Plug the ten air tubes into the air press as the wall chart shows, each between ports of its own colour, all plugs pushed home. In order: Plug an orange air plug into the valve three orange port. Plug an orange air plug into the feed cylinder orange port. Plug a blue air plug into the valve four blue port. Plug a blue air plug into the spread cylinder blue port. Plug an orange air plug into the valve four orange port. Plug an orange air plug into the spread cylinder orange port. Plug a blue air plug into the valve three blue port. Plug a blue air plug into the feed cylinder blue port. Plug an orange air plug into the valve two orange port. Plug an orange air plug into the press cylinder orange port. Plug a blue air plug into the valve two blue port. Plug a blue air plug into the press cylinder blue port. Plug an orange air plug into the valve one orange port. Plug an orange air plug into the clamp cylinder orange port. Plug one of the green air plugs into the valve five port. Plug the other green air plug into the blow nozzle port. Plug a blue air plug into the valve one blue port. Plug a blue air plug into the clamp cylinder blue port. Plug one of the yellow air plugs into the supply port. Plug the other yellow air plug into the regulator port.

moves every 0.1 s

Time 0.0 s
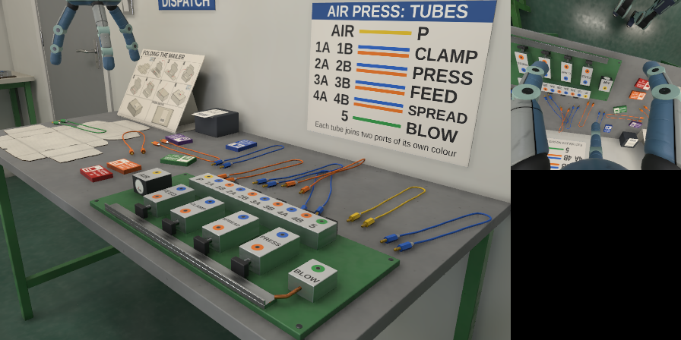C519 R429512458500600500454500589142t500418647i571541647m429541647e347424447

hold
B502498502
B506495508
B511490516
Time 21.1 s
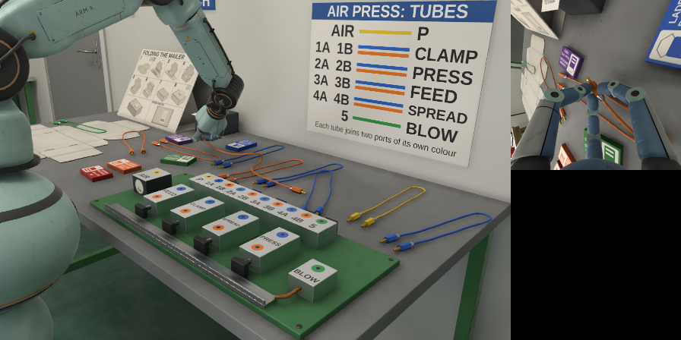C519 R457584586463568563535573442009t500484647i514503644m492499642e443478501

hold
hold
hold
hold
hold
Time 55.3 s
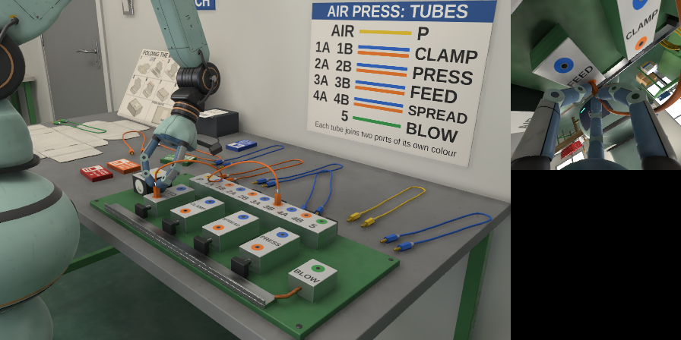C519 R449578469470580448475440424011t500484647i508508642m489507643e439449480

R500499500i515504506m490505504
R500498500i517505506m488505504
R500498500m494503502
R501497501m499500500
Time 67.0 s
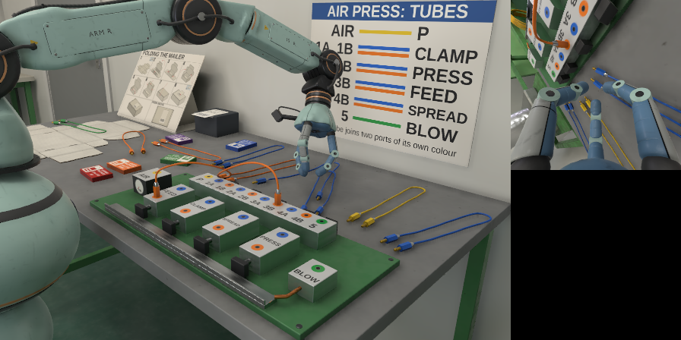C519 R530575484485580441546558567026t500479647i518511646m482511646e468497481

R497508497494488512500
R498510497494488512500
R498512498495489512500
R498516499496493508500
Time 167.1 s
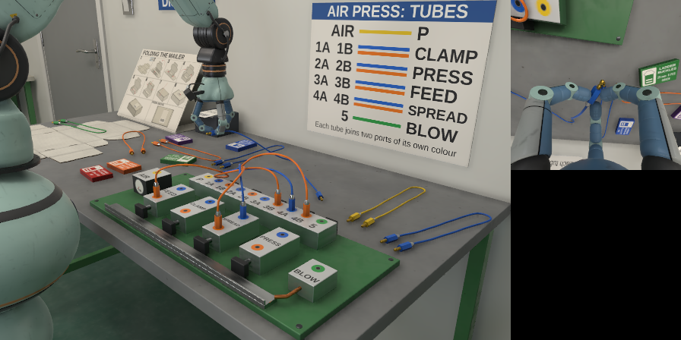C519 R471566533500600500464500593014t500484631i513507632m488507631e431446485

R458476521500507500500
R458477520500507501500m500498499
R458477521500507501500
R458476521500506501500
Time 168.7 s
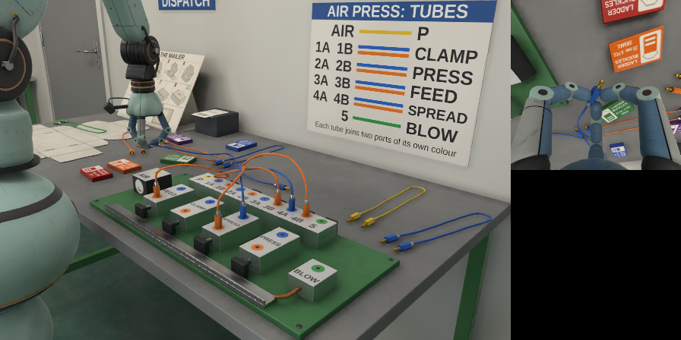C519 R428580535499600500502500600014t500484632i512507631m488508631e413442492

R505532486500503500500t500503499i497498498m503498499
R503527491500502500500
R502523495500502499500
R501518497t500504499i497497498m503496498
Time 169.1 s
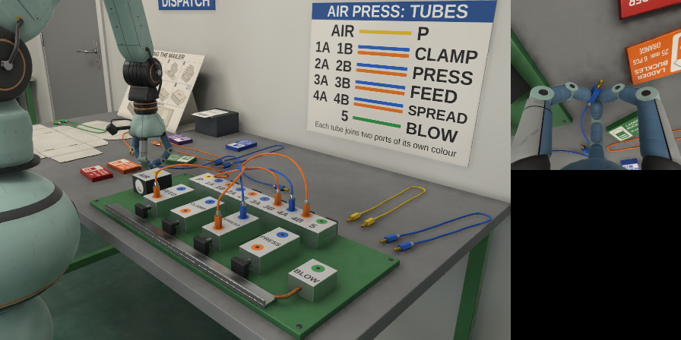C519 R429592531500600499506501600012t500484632i511507631m489508631e417449497

R500514498t500505498i496496498m504496497
R500511500i495496497m505495496
R500509500t500506497m506495496
R500505500t500507496i495495496m506494495
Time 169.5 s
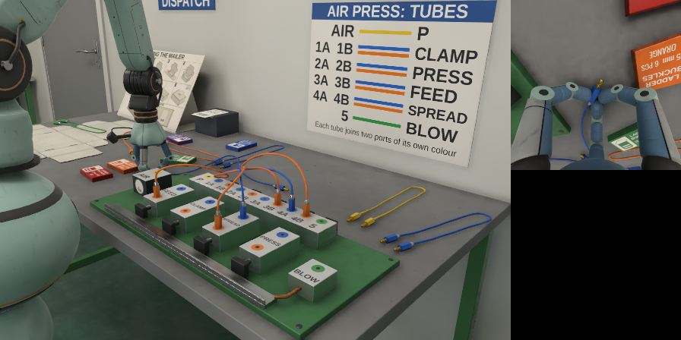C519 R429596531500600500506500600011t500484632i509507631m490508631e418453500

Rt500506497i497495497m505494496
Rt500507496i496495496m506493495
Rt500508496i495494495m507493494
Rt500506497i496495496m505494495
Rt500502499i499498499m502498499
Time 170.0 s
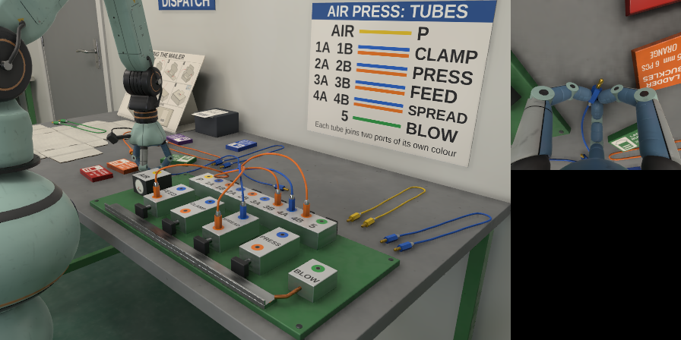C519 R429596531500600500506500600011t500484632i509507631m490508631e418453501

Rt500499500i501501500m499501500
Rt500496500i503502500m497502500
Rt500494500i505503500m495503500
Rt500493501i508503501m492503501
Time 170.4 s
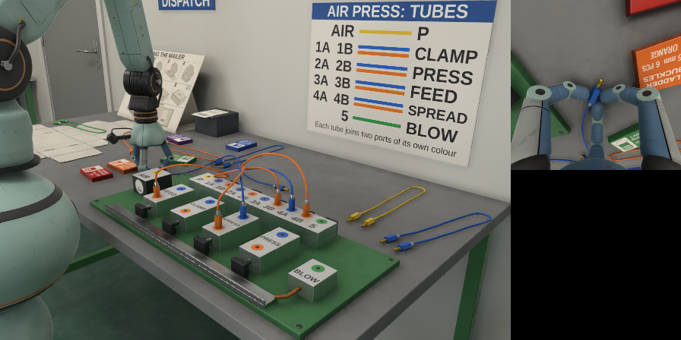C519 R429596531500600500506500600018t500480632i512509631m487510631e418453501

Rt500497500
Ri505501501m496500501
Rt500501500m498500501
hold
R500499500
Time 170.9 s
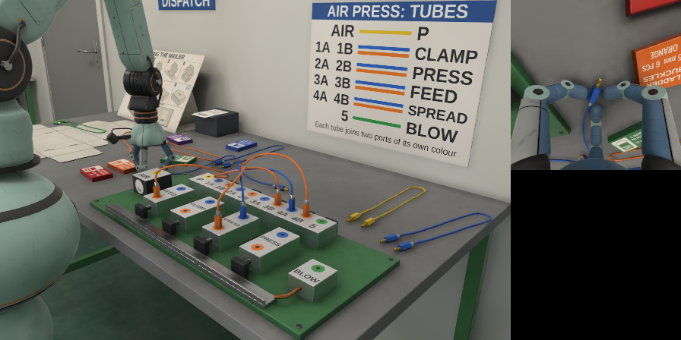C519 R429596531500600500506500600026t500478632i518511632m482511632e418453501

R500495500
R500489500
R500482500
R500475500
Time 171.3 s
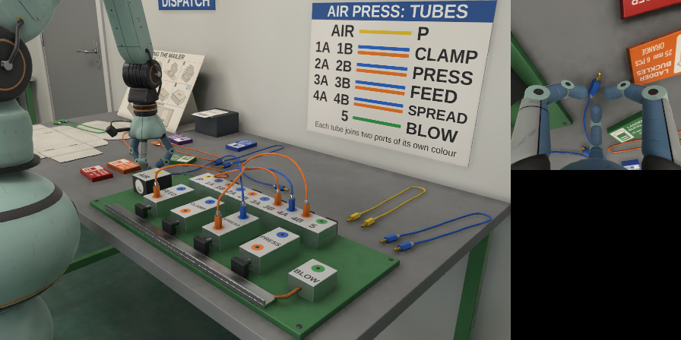C519 R429590531500600500506500600026t500478632i518511632m482511633e417450498

R500470500
R500470500
R500481500
hold
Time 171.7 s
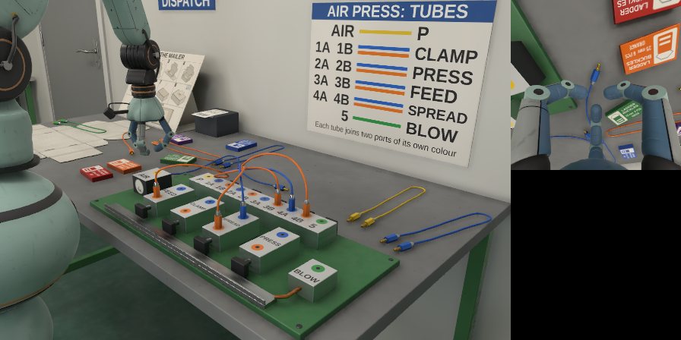C519 R429580531500600500506500600026t500478632i518511632m482511633e414442491

hold
hold
R500500500t500500501i501500501
Rt500493506i507503506m493503506
Rt500476515i523513515m477512515
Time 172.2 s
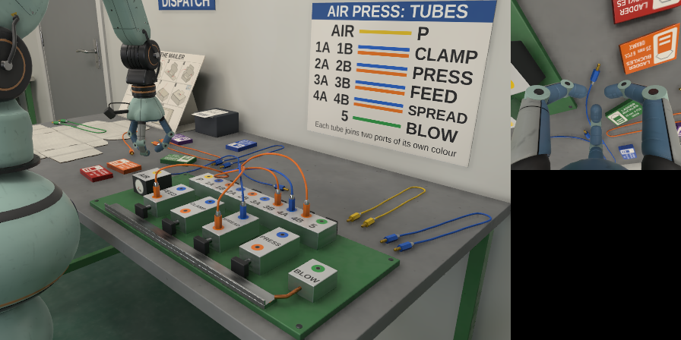C519 R429580531500600500506500600033t500475636i521512635m479512636e414442491

Rt500459516i538522516m462521516
Rt500452509i545526508m455526508
Ri531518501m469518501
Rt500477497i519511497m481511497
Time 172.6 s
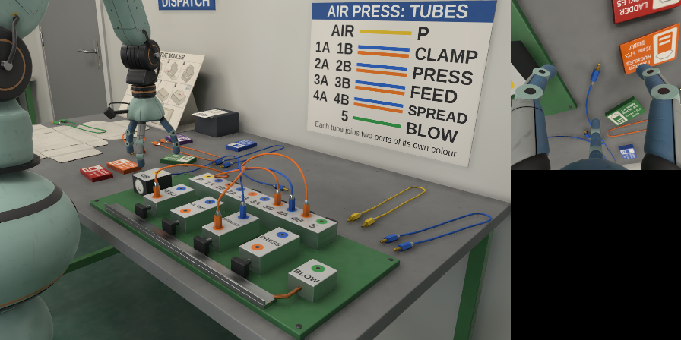C519 R429580531500600500506500600135t500426649i566538648m434538648e414442491

hold
hold
R500492500500503502500t500504499i495497499m504498499
R500484500500505503500t500513500i490494500m510495500
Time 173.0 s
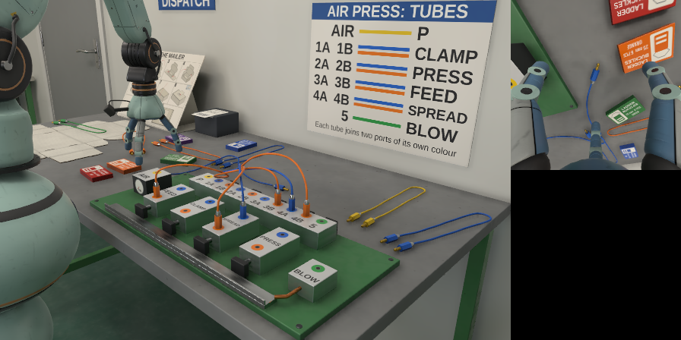C519 R429578531498600500509500600141t500421647i568539647m432539647e414441490

R501482500500507504500i490494500m510495500
R501484500499509505500t500510500i490495500m509495500
R501484501498510506500t500506500i490495500m509495500
R501485501498511506500t500505500i490495500m509494500
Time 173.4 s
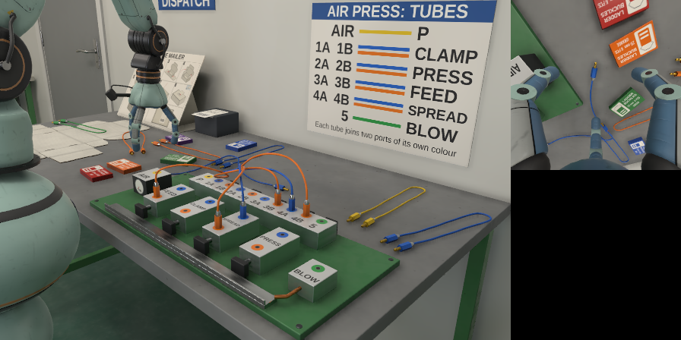C519 R429570531491600499523503597113t500434647i555532647m444532647e414438486

R502486500498511506500t500505500i490494500m509494500
R502486500498511507500t500506500i490494500m509494500
R501486500497511507500t500507500i490494500m509495500
R501487500497510506500t500508500i490494500m510495500
